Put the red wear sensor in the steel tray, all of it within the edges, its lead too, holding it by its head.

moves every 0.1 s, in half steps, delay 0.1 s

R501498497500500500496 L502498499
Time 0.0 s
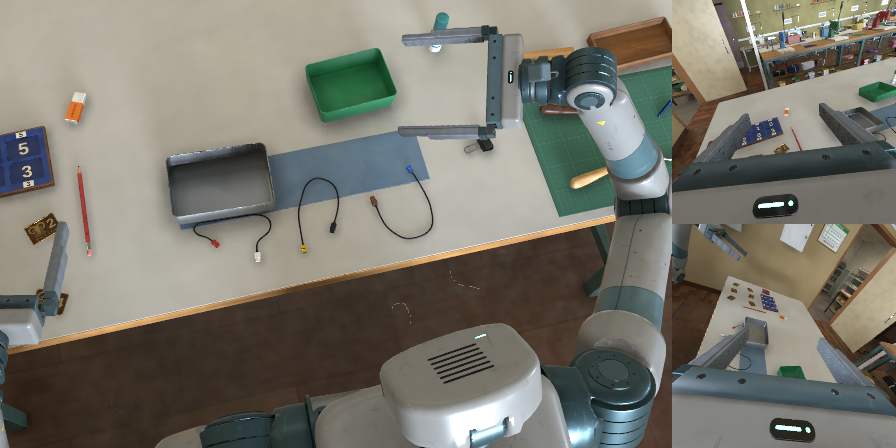C567 R538752411406532513504472596128e649798383 L401758354497530595600501503128e397817262

R495502493499502498500
R481510486497506497489
R460524473493512494500
R439538463487518490490 L503498497
R421550451486522487500
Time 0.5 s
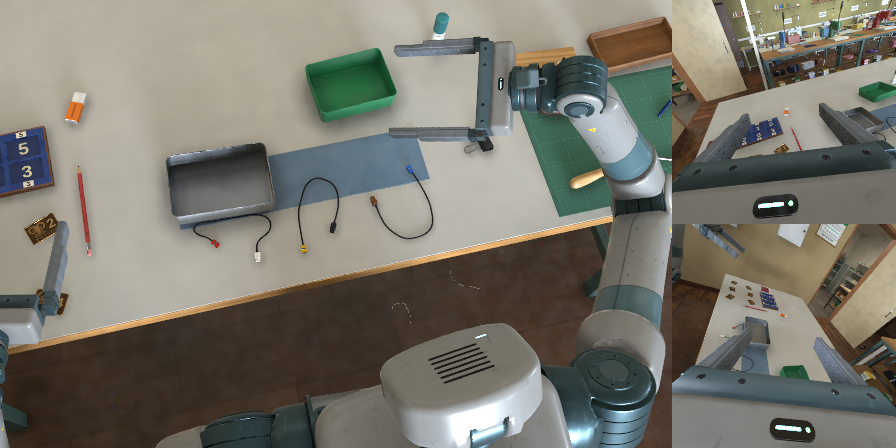C567 R534754409408535516507474596105e647797384 L401758355497530595600501503128e397817262

R408556443483526486490
R402560439483528486500 L501498497
R402560438483530486490
R402562438482530484500
R402560438482530484489e346494531
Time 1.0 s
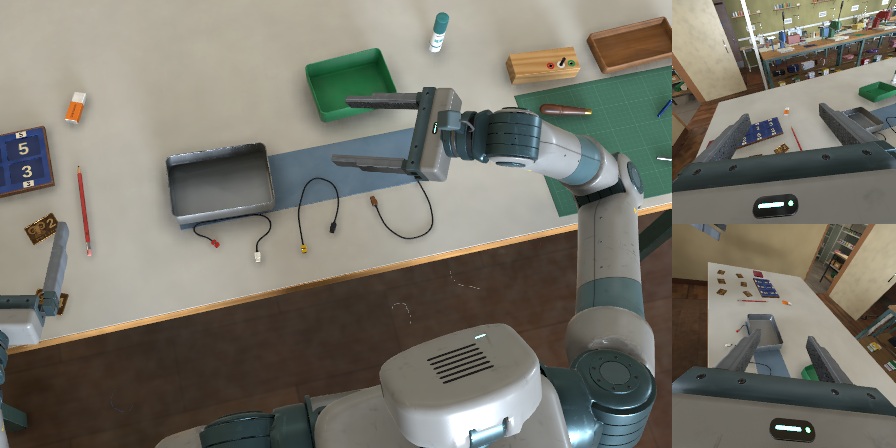C567 R514767398416547528523484596085e631796391 L401758354497530595600501503128e397817262

R402562438480528484500
R403560437480528484490
R403562435482528484500e349472508
R403560435482530484491e364438512
R405562434482530484500e380410514
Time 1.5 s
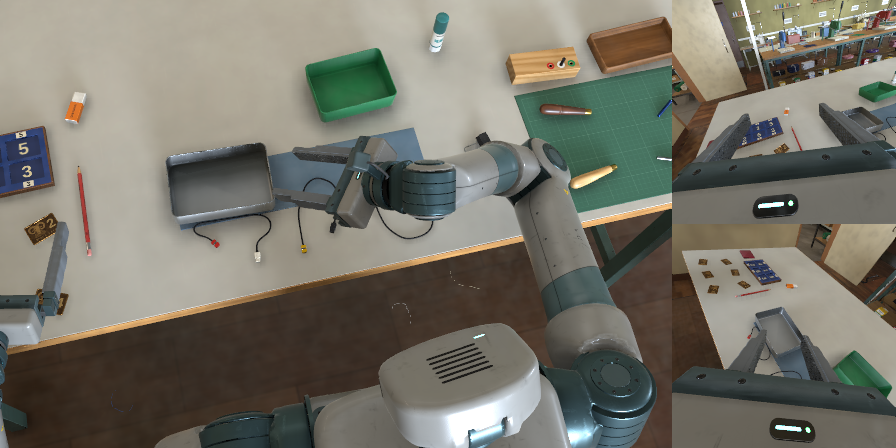C567 R493780385429560537541494591055e599795395 L401758354497530595600501503128e397817262

R406564438482528484491e390396512
R410568443483526486500e398394505
R415574449483524486495e395426488
R425580462486522488500e406472477
R436588473490516491500e425518471
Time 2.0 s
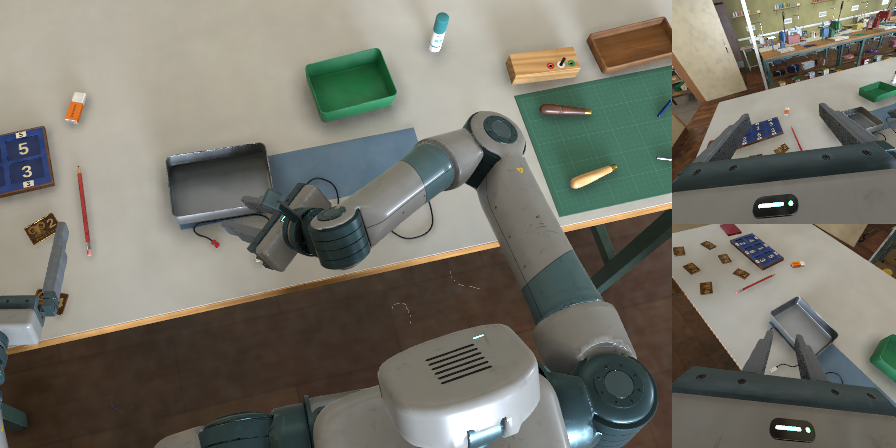C567 R475793375442571541557498582041e575776397 L401758354497530595600501503128e397817262

R453582487493510494500e453532477
R471568497
R486544502
R496524500
hold
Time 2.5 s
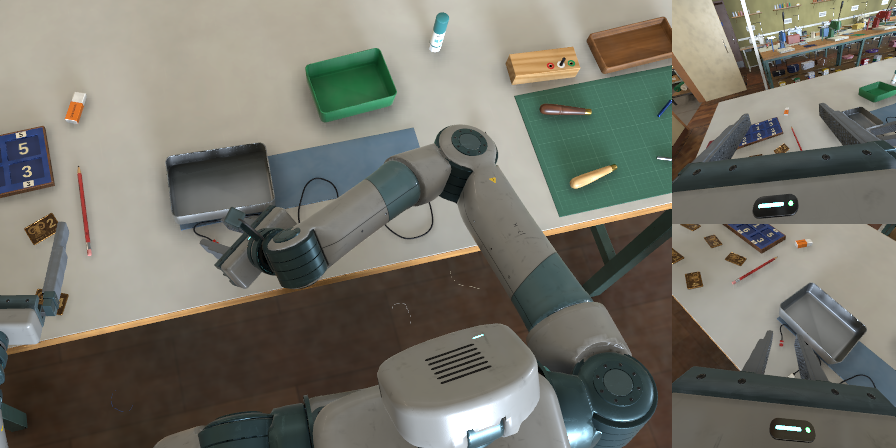C567 R465809372449575542563500578041e566780393 L401758354497530595600501503128e397817262

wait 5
R503496497
hold
hold
R504496498
hold
hold
R502500499500500500497
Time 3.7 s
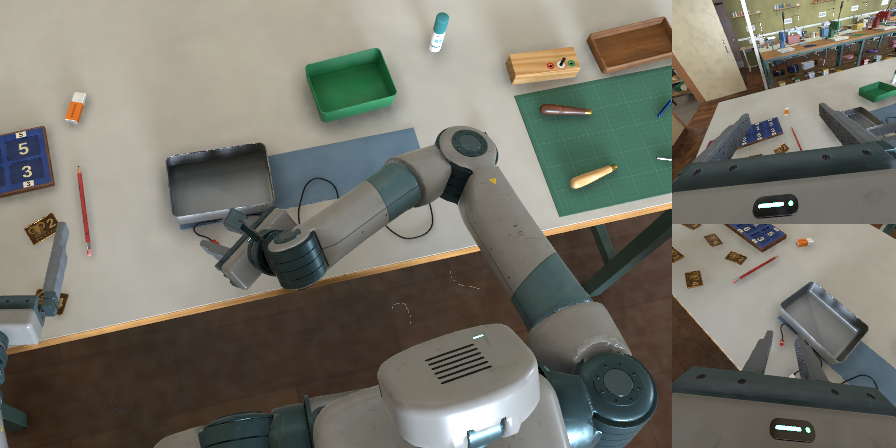C567 R465809372449575542563500578041e566780393 L401758354497530595600501503128e397817262

R498510501
R493526505500502500494
R491542508
R487554510501502502494
R489552509
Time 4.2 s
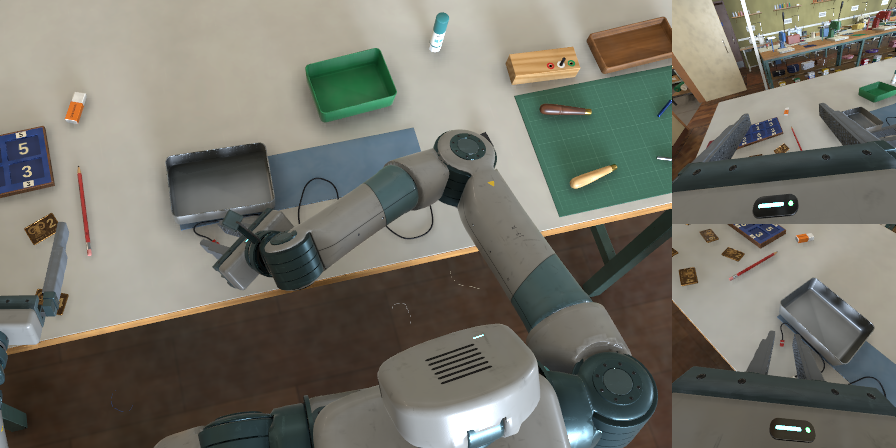C567 R464814373449575542563500577027e566783392 L401758354497530595600501503128e397817262

R492542506
R497524503
R500510500
hold
R502500499500500500472
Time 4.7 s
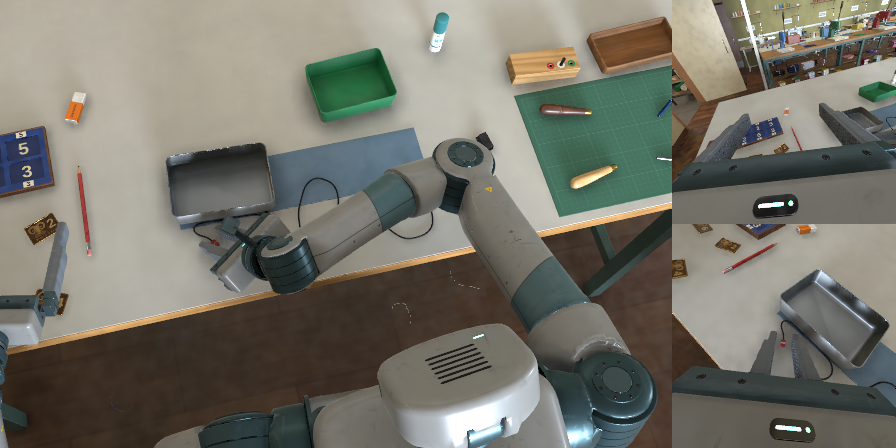C567 R462821375449575542564500577028e567787391 L401758354497530595600501503128e397817262

hold
hold
hold
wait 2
R505484496
R508468492
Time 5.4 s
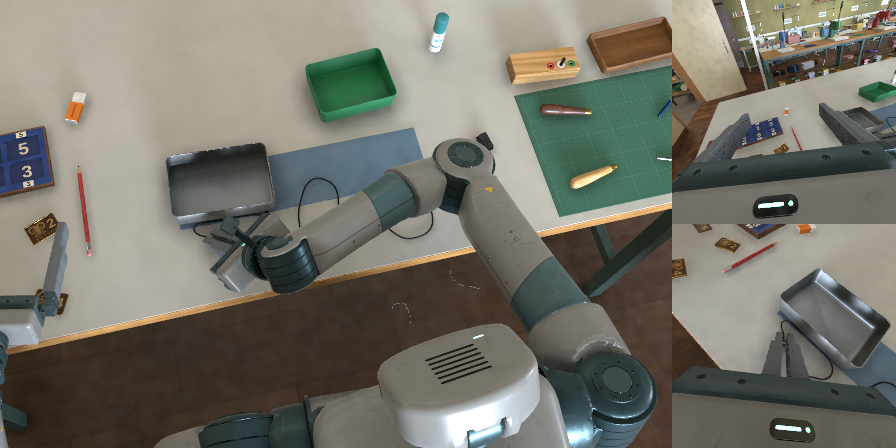C567 R462821375449575542564500577008e567788391 L401758354497530595600501503128e397817262

R519440483
R532416473e495448513
R547398463500498500500e500410522
R558388453500496500500e510372528
R566384446499494498500e516360528
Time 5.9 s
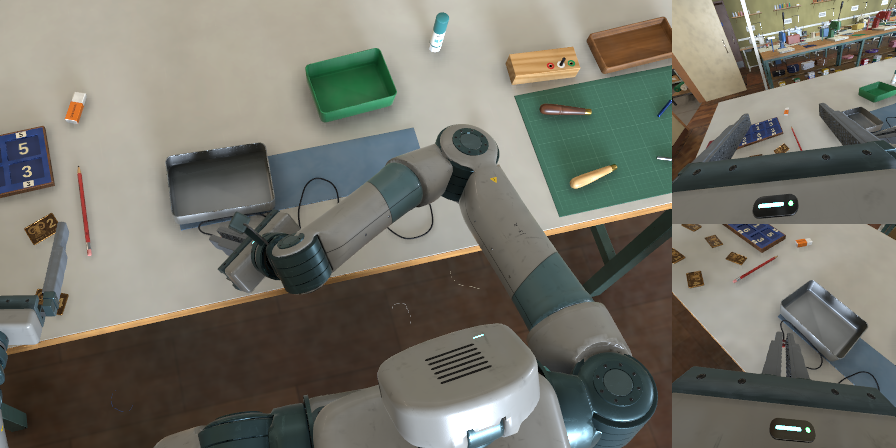C567 R468807370448575542563500577008e566780393 L401758354497530595600501503128e397817262

R572382443499490498500e522350521 Le501502502
R570382444499488498500e530354513
R563382449500488500500e532372508
R550382459500488500500
R538382471500486500500
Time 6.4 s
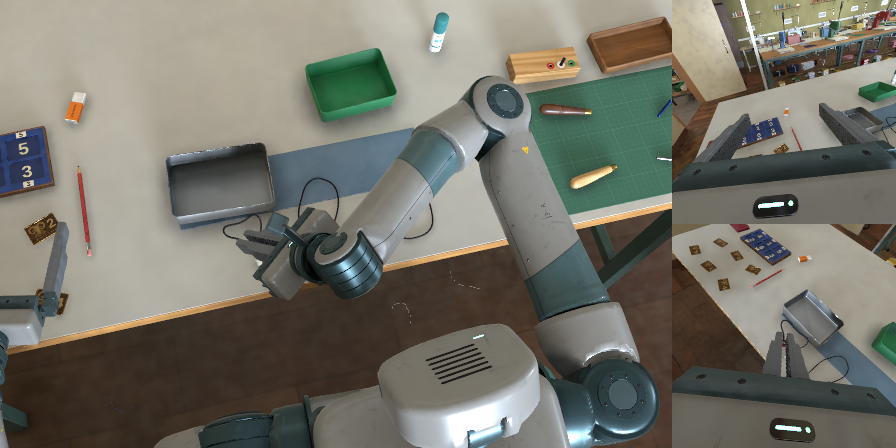C567 R480785360446574539558500581008e571751397 L401758354497530595600501503128e397817263

R523380488500486500500
R512382503500486500500
R505392522500486500500
R502406536501486502500
R500434552501486502500
